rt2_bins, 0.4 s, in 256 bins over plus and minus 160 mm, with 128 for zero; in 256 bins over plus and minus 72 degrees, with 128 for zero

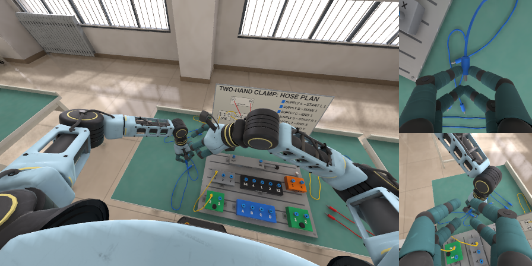R 358 69 390, 18 69 -70, 97 -26 0, 13, tips 19 -15 131, 19 15 131, -19 15 131, -19 -15 131. L 427 151 102, -12 -7 -99, -48 87 0, 6, tips 19 11 129, 19 -11 129, -19 -8 129, -19 3 129. Base. Camera 126 14 766, 58 11 -81, 18 -98 0

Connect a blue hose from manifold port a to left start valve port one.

0 151 154 79 128 128 128 224 128 128 128 128 128 128 128 128 128 128 128 128 145 166 144 114 147 179 255 128 128 128 128 128 128 128 128 128 128 128 128 128 128 128
